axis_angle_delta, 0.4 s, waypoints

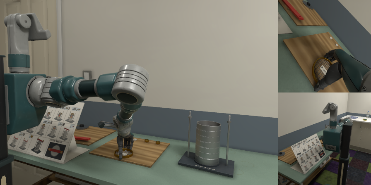R 319 -341 21, 4 1 -100, 97 23 4, 96, tips 15 -15 122, 21 97 125, 4 97 125, -13 94 121, -28 64 109. Base. Camera -577 -657 416, 96 25 -10, 25 -97 2

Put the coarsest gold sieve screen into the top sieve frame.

position: -0.2 -0.1 -0.4; rotation: 0.26 0.88 -0.40 0.4; gripper: 7.6; thumb: 0.1 3.3 0.5; index: -0.1 -1.6 0.1; middle: 0.0 -1.0 0.0; ring: 0.0 -0.5 0.0; little: 0.0 2.9 -0.1
base: 0.0 0.0 0.0
